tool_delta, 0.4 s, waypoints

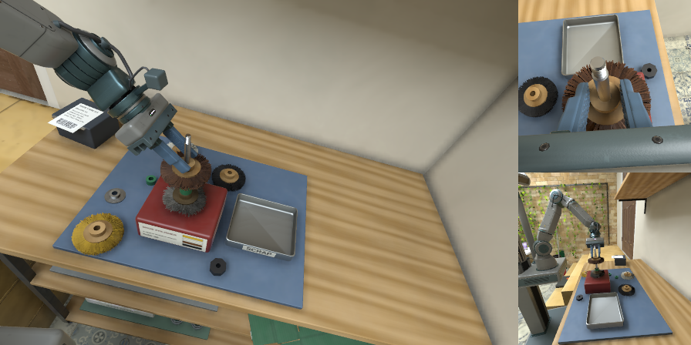R -61 381 385, 73 68 -12, -16 0 -99, 31. Camera 605, 16 70 70, 98 -22 0

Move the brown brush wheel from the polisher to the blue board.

R585496411498501501469
